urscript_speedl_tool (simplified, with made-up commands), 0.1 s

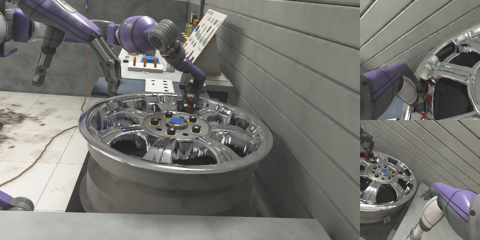R -154 154 508, 0 100 0, 100 0 9, 96, tips 15 -12 123, 21 106 124, 4 106 125, -13 107 122. L 66 319 977, -1 100 0, -93 0 -36, 1, tips 15 -35 124, 16 -57 125, 6 -43 69, -10 -40 60. Base. Camera 1197, 4 37 93, 99 -10 0

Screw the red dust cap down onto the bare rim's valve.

right: speedl(in_tool([0.000, 0.000, 0.000, 0.00, 0.00, 0.00]), a=5)
right: rq_move(0)
right: set_thumb([0.000, 0.000, 0.000])
right: set_index([0.000, 0.000, 0.000])
right: set_middle([0.000, 0.000, 0.000])
right: set_ring([0.000, 0.000, 0.000])
left: speedl(in_tool([0.006, -0.007, 0.001, 0.07, 0.01, 2.09]), a=5)
left: rq_move(253)
left: set_thumb([0.000, 0.000, 0.000])
left: set_index([0.000, 0.000, 0.000])
left: set_middle([0.000, 0.000, 0.000])
left: set_ring([0.000, 0.000, 0.000])
set_base([0.000, 0.000, 0.00])
